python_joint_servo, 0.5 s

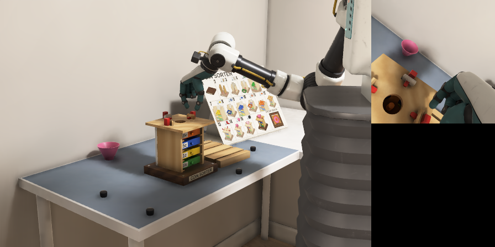R joints 11 30 107 11 -84 35, 477 -420 213, 1 0 -100, 87 -49 1, 15, tips 15 25 123, 16 66 124, 7 43 73, -10 40 65, -21 39 59. Torso joints 443. Base. Camera 209 998 516, 19 -95 -24, -98 -20 -1
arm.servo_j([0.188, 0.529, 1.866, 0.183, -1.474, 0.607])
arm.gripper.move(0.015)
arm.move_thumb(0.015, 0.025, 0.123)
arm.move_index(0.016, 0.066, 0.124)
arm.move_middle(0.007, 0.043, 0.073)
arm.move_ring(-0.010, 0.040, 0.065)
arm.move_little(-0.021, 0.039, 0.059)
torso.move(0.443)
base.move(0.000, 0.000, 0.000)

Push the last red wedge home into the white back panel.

arm.servo_j([0.182, 0.528, 1.861, 0.183, -1.466, 0.607])
arm.gripper.move(0.022)
arm.move_thumb(0.015, 0.021, 0.124)
arm.move_index(0.015, 0.073, 0.126)
arm.move_middle(0.006, 0.043, 0.074)
arm.move_ring(-0.010, 0.040, 0.066)
arm.move_little(-0.021, 0.040, 0.060)
